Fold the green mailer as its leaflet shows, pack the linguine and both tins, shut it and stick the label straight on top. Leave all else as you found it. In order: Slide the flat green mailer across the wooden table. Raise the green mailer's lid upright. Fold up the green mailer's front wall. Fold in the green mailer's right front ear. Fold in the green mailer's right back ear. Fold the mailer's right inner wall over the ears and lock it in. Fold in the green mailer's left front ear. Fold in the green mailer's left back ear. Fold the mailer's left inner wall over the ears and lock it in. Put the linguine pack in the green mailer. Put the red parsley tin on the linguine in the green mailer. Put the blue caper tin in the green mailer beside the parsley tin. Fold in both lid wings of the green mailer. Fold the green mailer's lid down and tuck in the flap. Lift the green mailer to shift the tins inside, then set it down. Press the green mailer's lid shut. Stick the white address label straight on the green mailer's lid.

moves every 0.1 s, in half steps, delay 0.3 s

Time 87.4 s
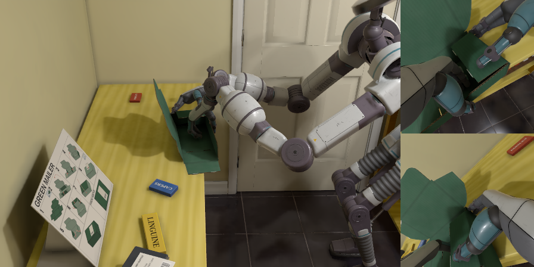C532 R483757713486532406407528523117t523491652i530629654m506628654e623773776 L504767690529595506596471498042t521475654i529412653m506412653e589744606

Rt495503500i500498501
Ri500498501
hold
Ri500498501
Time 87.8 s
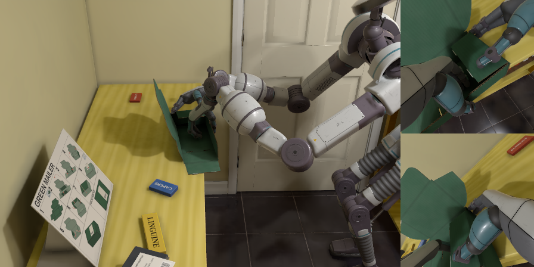C532 R483757713486532406407527523118t524491651i530630653m506629654e623773776 L504767690529595506596471498042t521475654i529412653m506412653e589744606

hold
hold
hold
Ri500498501
hold
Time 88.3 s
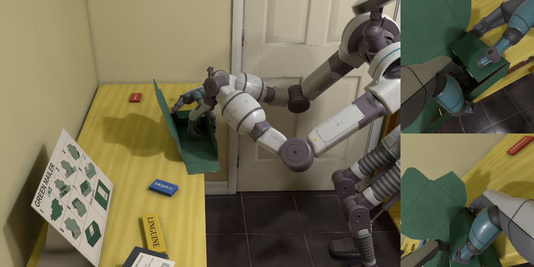C532 R483757713486532406407527523118t524490651i530629654m506629654e623773776 L504767690529595506596471498042t521475654i529412653m506412653e589744606

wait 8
Rt494504500
hold
hold
hold
hold
Rt494503501
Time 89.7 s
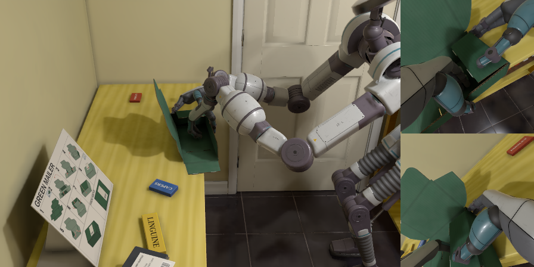C532 R483757713486532406407527524117t524491651i530628654m506629654e623773776 L504767690529595506596471498042t521475654i529412653m506412653e589744606

Ri501500500
hold
hold
R488502496509504491500
R478496499513508478500i500501500
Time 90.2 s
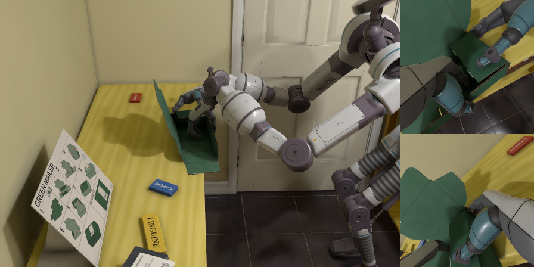C532 R483757713485532406407527524117t524490652i530627654m506629654e623773776 L504767690529595506596471498042t521475654i529412653m506412653e589744606

R467490501514508473500t495504500
R459492503512506476500i499502499
R454492499503498485500t500503501
R459500493496490492500t502502501
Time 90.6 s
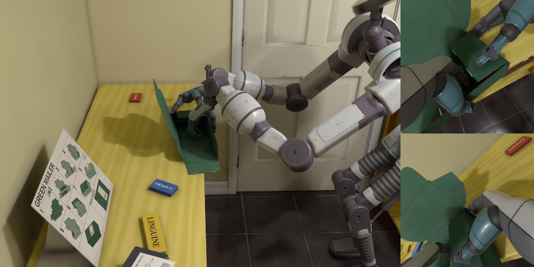C532 R481756713487538408411536528117t519490651i531627655m506629654e616768777 L504767690529595507596471498042t521475654i529412654m506412653e589744606

R469504488490482498500
R483506486486474500500t502502500
R496506485484470501500t502502500
R500504486484472501500t502501500
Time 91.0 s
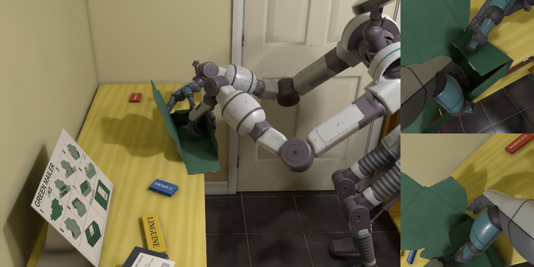C532 R473755713495539408414545524116t518492652i530628654m506629654e606761774 L504767690529595507596471498042t521475654i529412653m506412653e589744606

R501504491490484500500
Rt501499500
R500504497
hold
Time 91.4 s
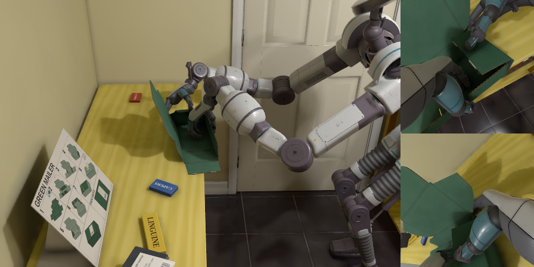C532 R473755710514528405411546501114t521494652i530628654m506629654e601757771 L504768690529595506596471498042t521475654i529412653m506413653e589744606

hold
hold
Ri501499500
hold
Ri501499500
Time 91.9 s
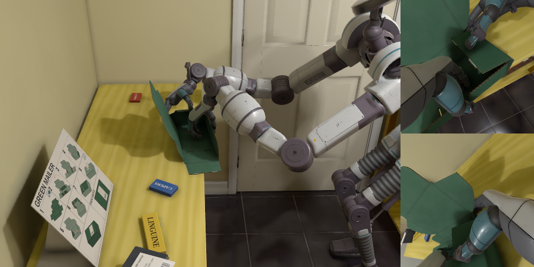C532 R473755710514528405411546500114t522494652i529629654m506629654e601757770 L504768690529595507596471498042t521475654i529412653m506413653e589744606

Ri500496501
Ri500494502
Ri500492503
Ri500492503
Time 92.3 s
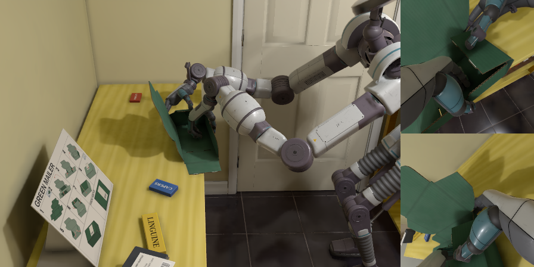C532 R473755709514528405411546500113t522494652i530626654m506629654e601757770 L504768690529595507596471498042t521475654i529412653m506413653e589744606

Ri500495501
hold
Ri500500499
Ri501506498
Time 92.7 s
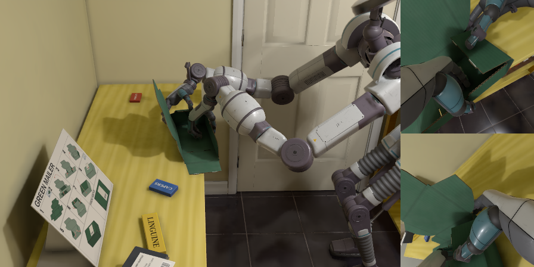C532 R473755710514528405411546500109t522494652i530618657m506629654e601757770 L504768690529595507596471498042t521475654i529413653m506413653e589744606

Ri501509497
Ri501512497
Ri501512496
Ri501511496
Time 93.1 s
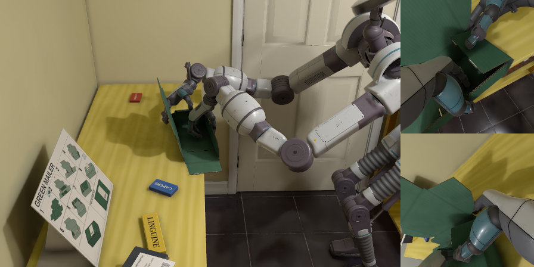C532 R473755710514528405411546500109t523494652i530617657m506629654e601757770 L504768690529595507596471498042t521475654i529413653m506413653e589745606

Ri500507497
Ri500507497
hold
hold
Ri500506498
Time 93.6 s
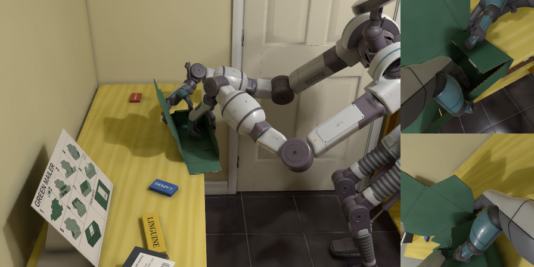C532 R473755710514528405411546500113t522494652i530626655m506629654e601757770 L504768690529595507596471498042t521475654i529413653m506413653e589744606

hold
hold
hold
Ri500499500
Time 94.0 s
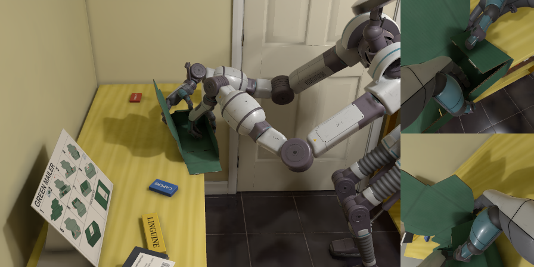C532 R473755709514528405411546500116t522494652i530632653m506629654e601757770 L504768690529595507596471498042t521475654i529413653m506413653e589744606

Ri500498501
Ri500497501
Ri501497501
Rt499500500i501496501
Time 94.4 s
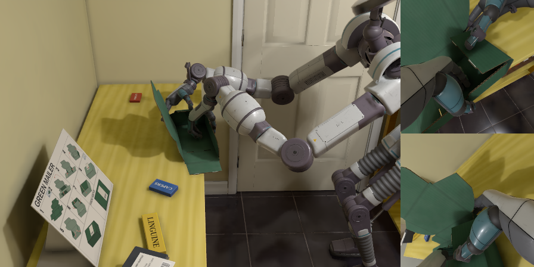C532 R473755709514528405411546500116t522494652i530632652m506629654e601757770 L504768690529595507596471498042t521475654i529413653m506413653e589744606

hold
Ri500498501
Ri500498501
hold
Ri499497500
